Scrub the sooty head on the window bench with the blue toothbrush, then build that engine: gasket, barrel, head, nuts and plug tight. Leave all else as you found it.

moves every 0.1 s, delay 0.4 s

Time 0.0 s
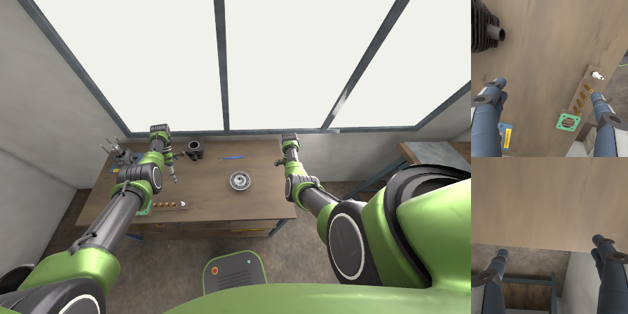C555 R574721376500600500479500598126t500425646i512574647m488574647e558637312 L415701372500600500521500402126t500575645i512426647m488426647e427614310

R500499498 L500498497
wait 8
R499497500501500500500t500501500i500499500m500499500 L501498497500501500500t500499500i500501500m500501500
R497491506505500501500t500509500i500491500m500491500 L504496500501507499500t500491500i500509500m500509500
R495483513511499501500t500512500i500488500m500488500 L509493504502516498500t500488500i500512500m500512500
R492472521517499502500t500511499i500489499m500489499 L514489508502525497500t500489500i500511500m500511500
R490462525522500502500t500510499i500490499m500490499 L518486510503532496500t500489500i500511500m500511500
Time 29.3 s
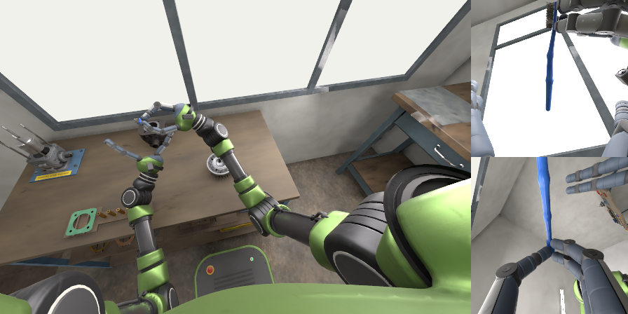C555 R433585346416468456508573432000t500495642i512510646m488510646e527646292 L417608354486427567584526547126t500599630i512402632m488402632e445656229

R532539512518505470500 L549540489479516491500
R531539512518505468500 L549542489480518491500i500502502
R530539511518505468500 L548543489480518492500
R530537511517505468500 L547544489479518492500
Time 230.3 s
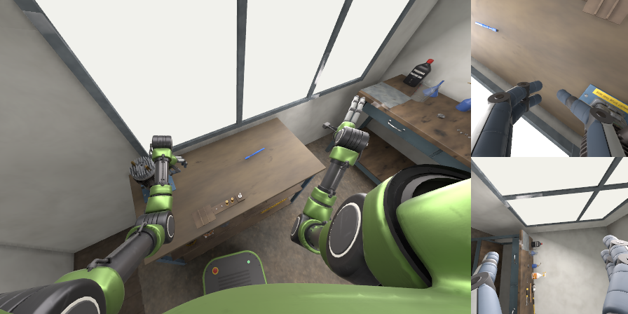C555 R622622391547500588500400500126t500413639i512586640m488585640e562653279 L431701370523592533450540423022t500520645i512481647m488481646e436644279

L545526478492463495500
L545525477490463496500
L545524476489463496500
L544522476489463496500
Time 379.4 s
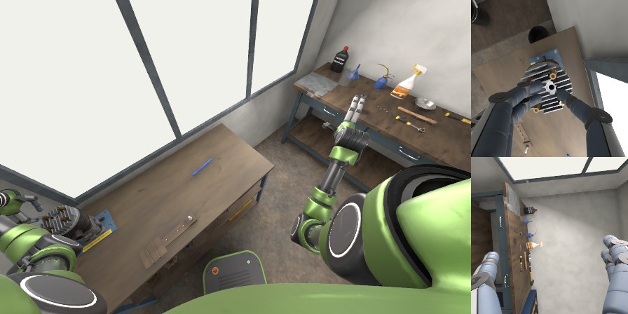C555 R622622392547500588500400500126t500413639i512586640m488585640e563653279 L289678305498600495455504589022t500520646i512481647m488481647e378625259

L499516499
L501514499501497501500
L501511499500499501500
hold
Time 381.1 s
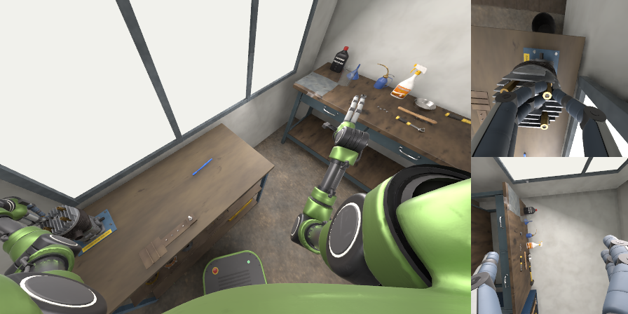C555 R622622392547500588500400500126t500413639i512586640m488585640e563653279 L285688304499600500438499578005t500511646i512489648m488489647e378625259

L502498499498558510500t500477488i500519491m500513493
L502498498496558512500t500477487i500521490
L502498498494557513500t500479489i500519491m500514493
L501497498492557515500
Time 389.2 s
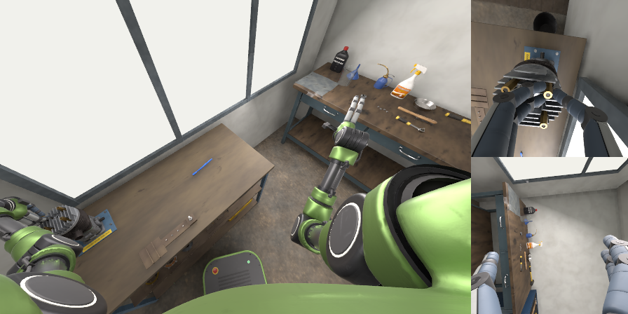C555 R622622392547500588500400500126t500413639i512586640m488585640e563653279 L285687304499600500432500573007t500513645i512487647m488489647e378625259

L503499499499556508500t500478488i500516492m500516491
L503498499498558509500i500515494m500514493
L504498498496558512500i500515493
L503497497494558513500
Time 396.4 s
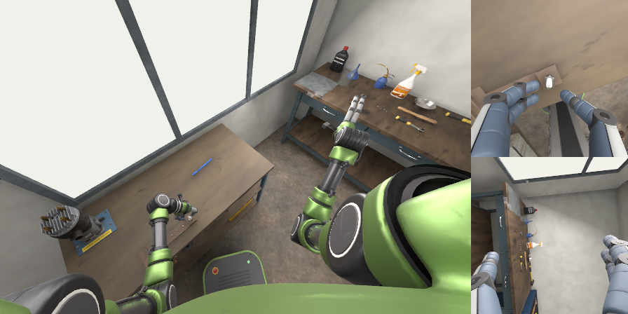C555 R622622392547500588500400500126t500413639i512586640m488585640e562653279 L434734317500600500597500523032t500525645i512476646m488476647e442656233

L500516499
L499511499
L499506499
hold
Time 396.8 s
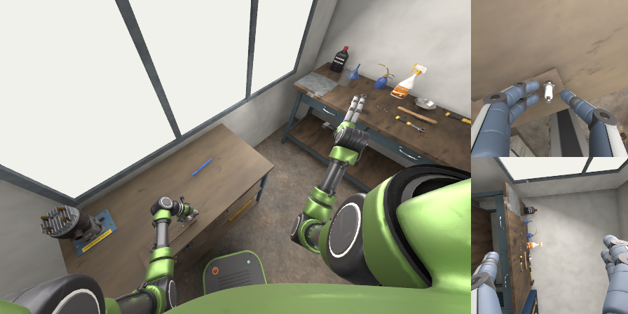C555 R622622392547500588500400500126t500413639i512586640m488585640e562653279 L434742317500600500597500523032t500525645i512476646m488476647e442656236

hold
hold
Lt500495500i500505500m500505500
hold
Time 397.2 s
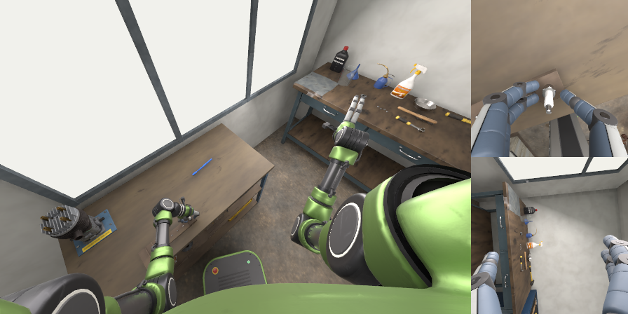C555 R622622392547500588500400500126t500413639i512586640m488585640e562653279 L434745317500600500597500523032t500525645i512476646m488476647e441656237

Lt500495500i500505500m500505500
Lt500495500i500505500m500505500
Lt500495500i500505500m500505500
Lt500495500i500505500m500505500
Lt500495500i500505500m500506500
Lt500501500i500505500m500501500
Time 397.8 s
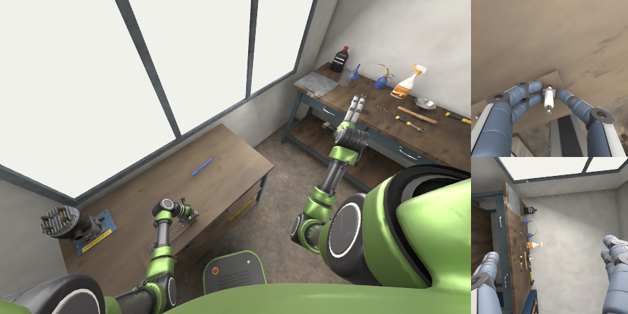C555 R622622392547500588500400500126t500413639i512586640m488585640e562653279 L434745317500600500597500523022t500520645i512481646m488481647e441656237

Lt500496498i500503499m500504498
Lt500488495i500507497m500509496
Lt500482492i500511495m500513495
Lt500487494i500509496m500510496
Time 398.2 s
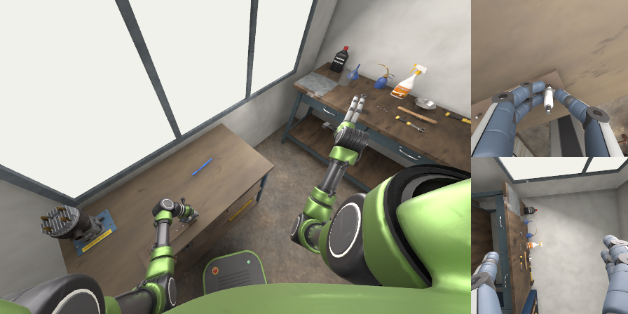C555 R622622392547500588500400500126t500413639i512586640m488585640e562653279 L434745317500600500597500523014t500517646i512486647m488485648e441656237

Lt500488495m500511496
Li500509496
hold
hold
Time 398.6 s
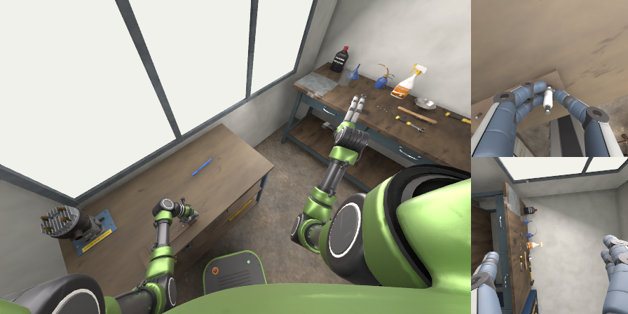C555 R622622392547500588500400500126t500413639i512586640m488585640e562653279 L434745317500600500597500523010t500514644i512487646m488486647e441656237

L500496499
L500492499
L500486499
L500482499
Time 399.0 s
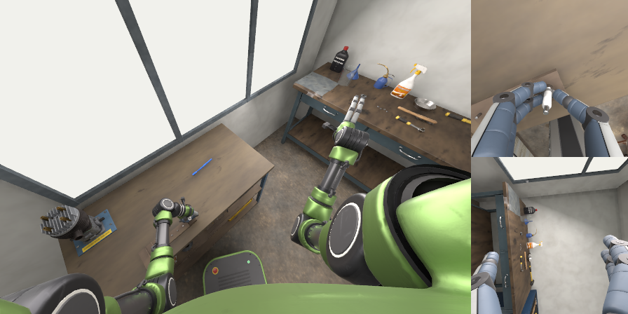C555 R622622392547500588500400500126t500413639i512586640m488585640e562653279 L434745317500600500597500523010t500514644i512487646m488486647e441656237

L500480499
L500481499
L499487499
Lt500487495i500511496m500513495
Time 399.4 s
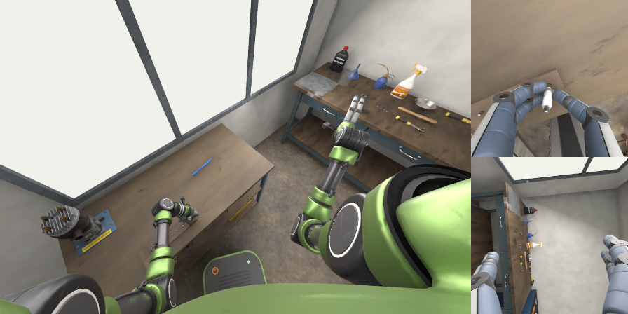C555 R622622392547500588500400500126t500413639i512586640m488585640e562653279 L434742317500600500597500523010t500514644i512487646m488486647e442656235

Lt500485494i500513495m500514494
Lt500483493i500514494m500516493
hold
L498498499
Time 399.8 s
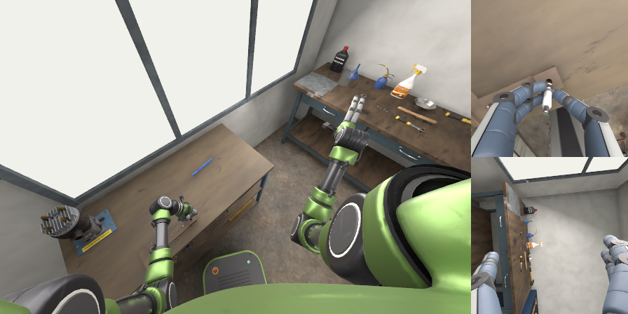C555 R622622392547500588500400500126t500413639i512586640m488585640e562653279 L434736317500600500597500523010t500514644i512487646m488486647e442656234

L488493500500495500500t500484493
L475486501499490500500
L460478501499483501500
L449472501499479501500
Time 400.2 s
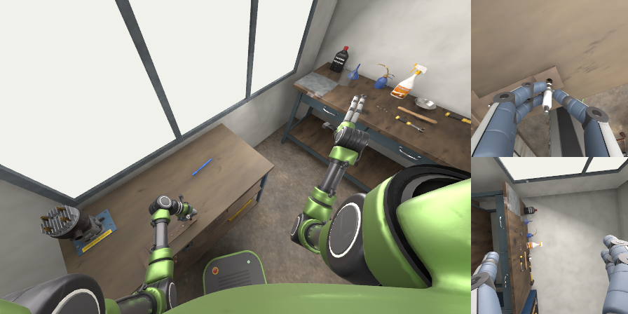C555 R622622392547500588500400500126t500413639i512586640m488585640e562653279 L434736317500600500597500523010t500514644i512487646m488487646e442656234

L443468501499476501500
L441466501498476501500
L440466501498475501500
L440465500499475501500
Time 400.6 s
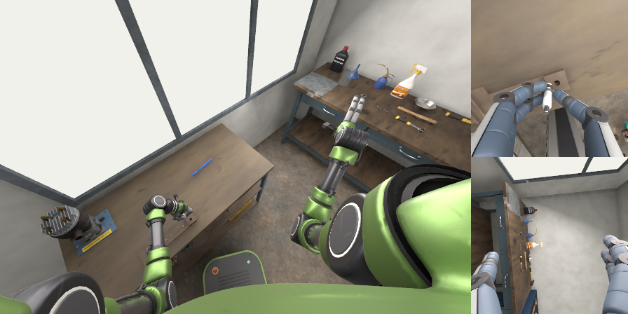C555 R622622392547500588500400500126t500413639i512586640m488585640e562653279 L424731318500600499593501536010t500514644i512487646m488487646e442656235

L440466499499475501500
L440465498499476501500
L441465498499476501500
L441465497499475502500
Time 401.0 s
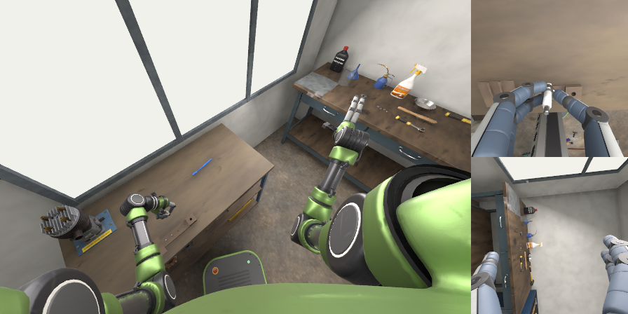C555 R622622392547500588500400500126t500413639i512586640m488585640e562653279 L401718319500600497576502565010t500514644i512487646m488487646e439656239

L441465497499475502500
L441465496499475501500
L441465495499476501500
L441465495499476501500
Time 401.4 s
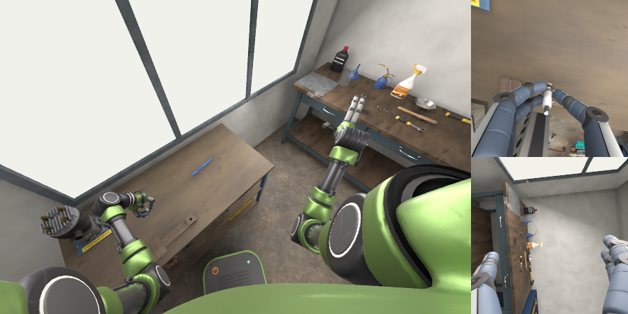C555 R622622392547500588500400500126t500413639i512586640m488585640e562653279 L383707318500600496557503582010t500514644i512487646m488487646e432655244

L441466494499475501500
L441466494500475501500
L440467493500474501500
L440468492500474501500
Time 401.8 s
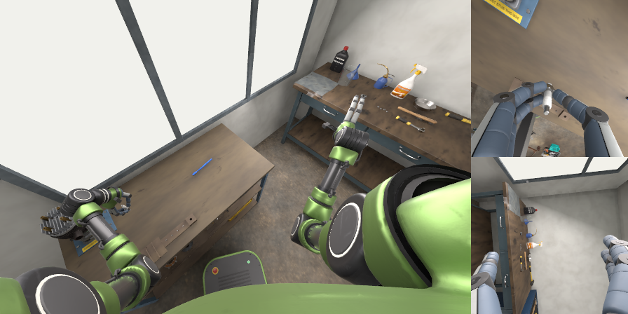C555 R622622392547500588500400500126t500413639i512586640m488585640e562653279 L362695317501600495530504595010t500514644i512487646m488487646e421652250

L439470491499474501500
L438473490499473501500
L437477489499473501500
L436483487499472501500
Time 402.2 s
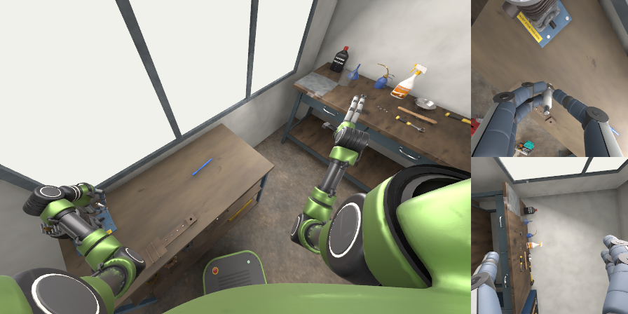C555 R622622392547500588500400500126t500413639i512586640m488585640e562653279 L341684316502600495499505600010t500514644i512487646m488487646e409647255

L436492486500472502500
L439501485500473502500
L448508486500476503500
L459510488500481503500
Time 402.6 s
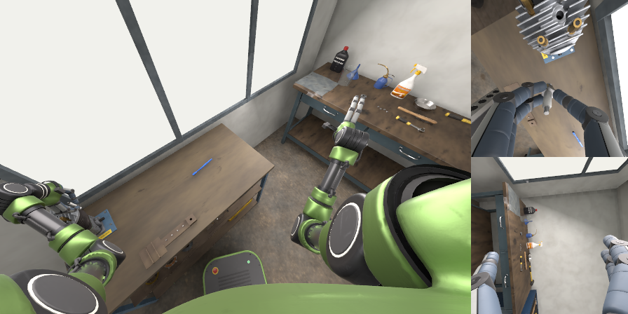C555 R622622392547500589500400500126t500413639i512586640m488585640e563653279 L319675312503600495466506594010t500514644i512487646m488487646e395639259

L476508492500488503500
L490504496
L499501498
hold
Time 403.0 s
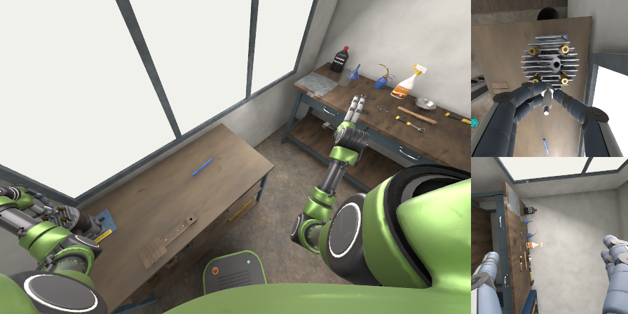C555 R622622392547500589500400500126t500413639i512586640m488585640e563653279 L297676307503600496436506577010t500514644i512487646m488487646e384630260

hold
hold
hold
hold
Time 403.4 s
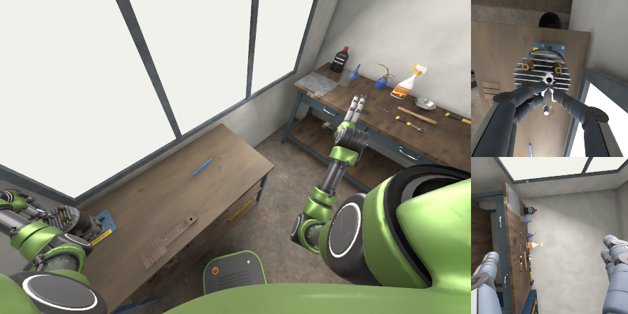C555 R622622392547500588500400500126t500413639i512586640m488585640e563653279 L294677307502600496433505574010t500514644i512487646m488487646e383629260

L502499499
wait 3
L503504500498500503500
L505510501495500506500
L505516502492500509500
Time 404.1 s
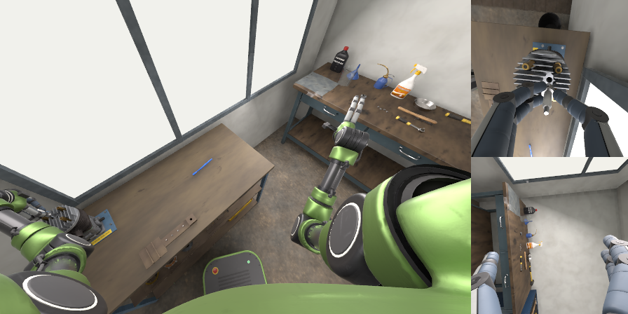C555 R622622392547500588500400500126t500413639i512586640m488585640e563653279 L294677307502600496433504574010t500514644i512487646m488487646e383630260

L504518502490500511500
L504517502491500510500
L504515501493500507500
L502510500496500504500
L501508499
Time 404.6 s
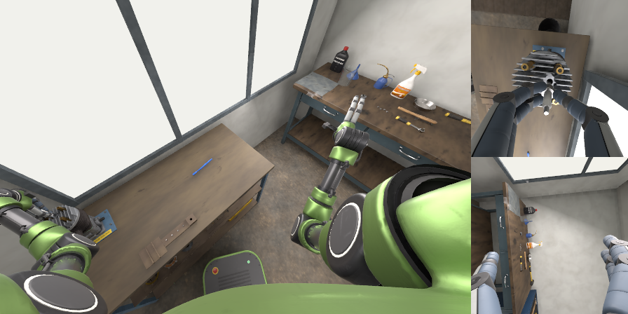C555 R622622392547500588500400500126t500413639i512586640m488585640e563653279 L295682307493599488432504573010t500514644i512487646m488487646e388633262

L501504500
L502502501
L503501501
L504501502
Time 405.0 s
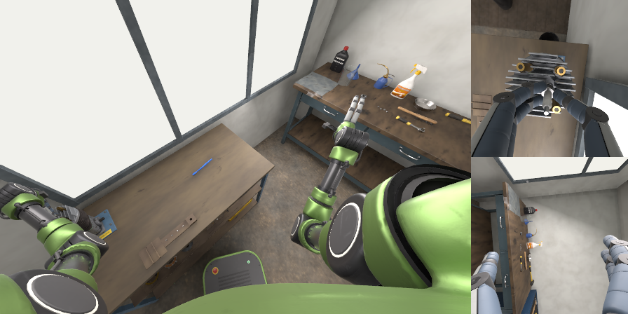C555 R622622392547500588500400500126t500413639i512586640m488585640e563653279 L295687307486597481432505573010t500514644i512487646m488487646e390634263

hold
L503500501501500499500
L502499500505500496500
L500499498509500492500
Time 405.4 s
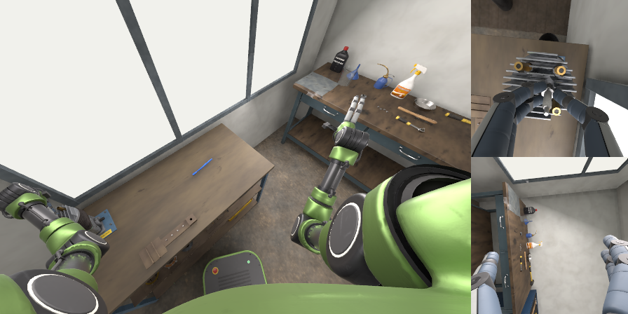C555 R622622392547500588500400500126t500413639i512586640m488585640e563653279 L295688308486597481432505573010t500514644i512487646m488487646e390635263

L499499496512500489500
L498499495512500489500
L498499495510500491500t500487495i500512495m500514494
L498500496507500494500t500489496i500511495m500512495
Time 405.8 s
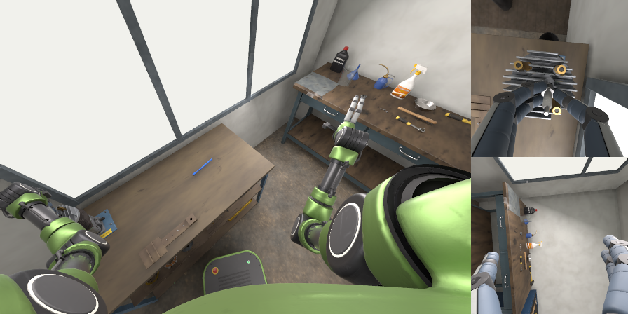C555 R622622392547500588500400500126t500413639i512586640m488585640e563653279 L296688308488598484432504573010t500514644i512487646m488487646e390634262

L499500497504500496500t500490497i500510496m500511496
Lt500489496m500512495
L501499499m500511495
Lt500489496m500511496
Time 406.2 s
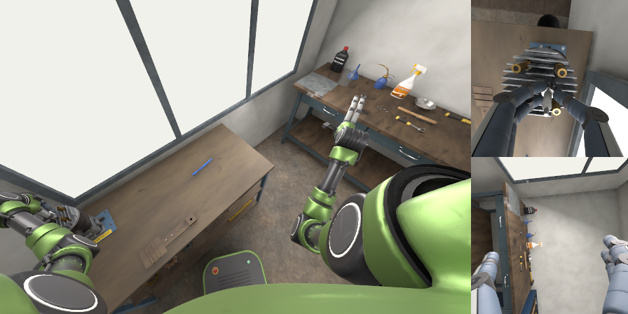C555 R622622392547500588500400500126t500413639i512586640m488585640e563653279 L295688307500600496433503574010t500514645i512487646m488487646e385631260

hold
Lt500492497i500507497m500508497
Lt500497499i500502499m500503499
Lt500501500i500499500m500499500
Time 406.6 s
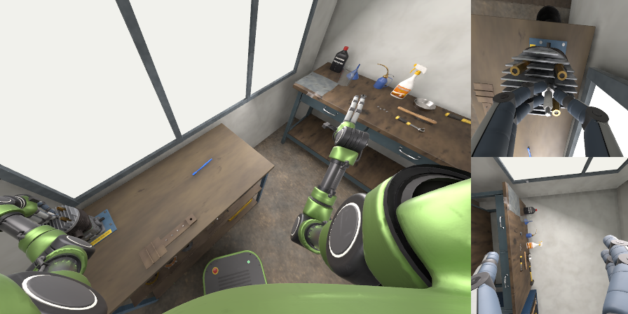C555 R622622392547500588500400500126t500413639i512586640m488585640e563653279 L294688307503600499433503574010t500514645i512487646m488487646e384631259

Lt500502500i500498500m500498500
Lt500503500i500497500m500497500
Lt500504500i500497500m500497499
hold
hold
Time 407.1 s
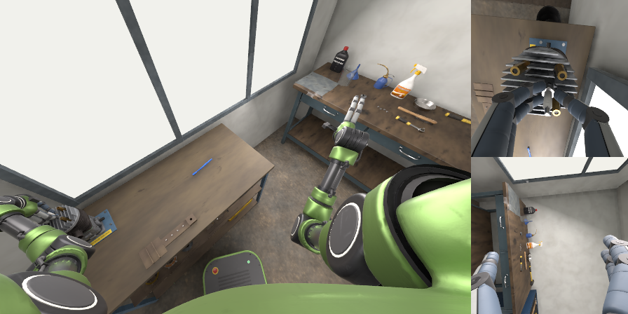C555 R622622392547500588500400500126t500413639i512586640m488585640e563653279 L294688307503600499433503574014t500516645i512485646m488485647e384631259

Lt500503500m500499500
hold
hold
Lt500501501
hold
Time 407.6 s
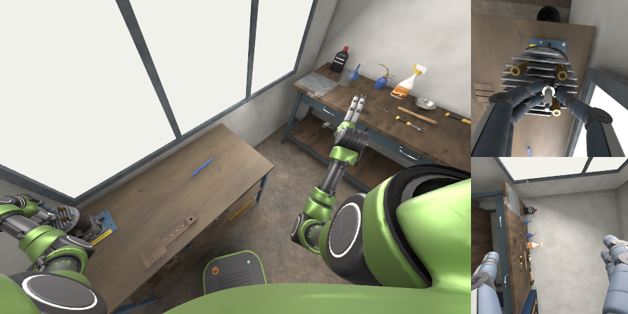C555 R622622392547500588500400500126t500413639i512586640m488585640e563653279 L294688307503600499433503574020t500520645i512483646m488482646e384631259

hold
L501495499t500501501i500499501m500499501
L502492499t500497499i500502500m500502500
L502488499501497501500t500493498i500505499m500505499
L504487500501495501500t500499500i500499500m500501500
L505488501501491502500m500498501
L505491502501490502500i500497501
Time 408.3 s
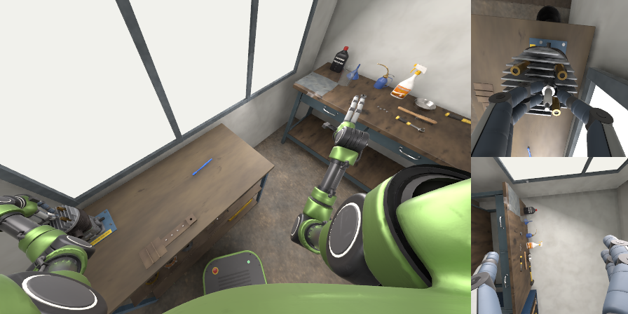C555 R622622392547500588500400500126t500413639i512586640m488585640e563653279 L294688307503600499433503574022t500521646i512482646m488481646e384631259

L504495501500492501500
hold
L501499499500498500500
L501499499
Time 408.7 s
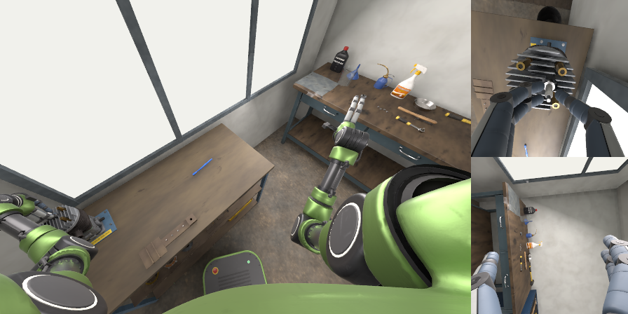C555 R622622392547500588500400500126t500413639i512586640m488585640e563653279 L295684307501600500426501568019t500519645i512482646m488482647e386633259

L501499499
L501499499500501500500t500496500i500505500m500505500
L501499499500503500500t500495500m500506500
L501499499500506500500t500495500i500506500m500506500
